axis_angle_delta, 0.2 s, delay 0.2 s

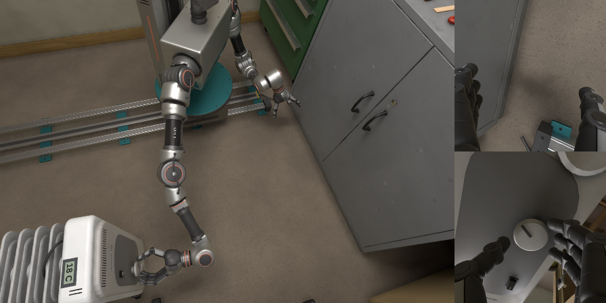R 209 -929 300, -85 -52 0, 45 -74 -49, 57, tips 0 -36 145, 23 31 146, 0 39 147, -23 32 146. L 535 72 194, 51 -1 -86, -64 -68 -37, 126, tips 0 76 145, 23 -74 147, 0 -74 147, -23 -74 147. Base. Camera 460 -867 1341, -11 44 -89, 93 35 6

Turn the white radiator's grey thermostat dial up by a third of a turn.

right position: 6.3 2.3 0.1; rotation: 0.02 -0.01 1.00 3.4; gripper: 10.8; thumb: 0.0 -2.8 0.0; index: 0.0 3.2 0.1; middle: 0.0 2.6 0.0; ring: 0.0 3.1 0.1
base: 0.0 0.0 0.0
